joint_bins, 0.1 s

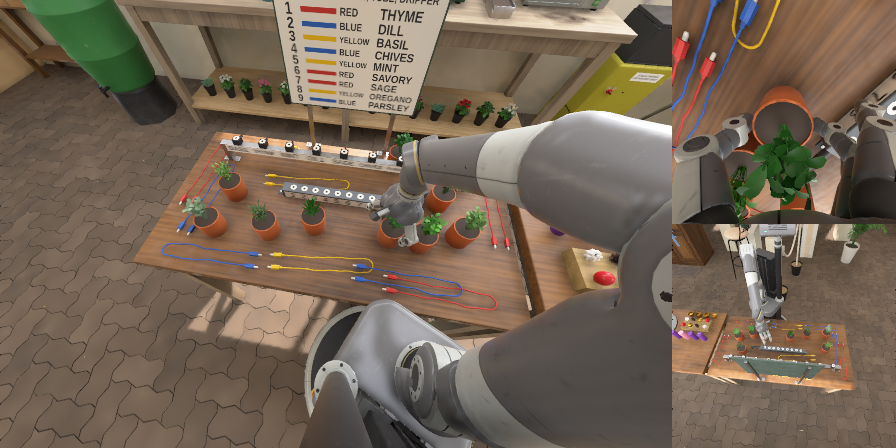R joints -21 5 18 129 -17 54 -33, 359 238 68, 0 0 -100, 50 86 0, 74, tips 0 -52 176, 30 100 175, 0 46 176, -30 98 176. Torso joints 562. Base. Head 35 61. Camera -6 195 673, 40 28 -87, 57 -82 0

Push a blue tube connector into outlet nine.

128 128 128 128 128 128 128 132 128 127 128 128 128 128 128 129 128 128 128 128 128 128 128 128 128 128
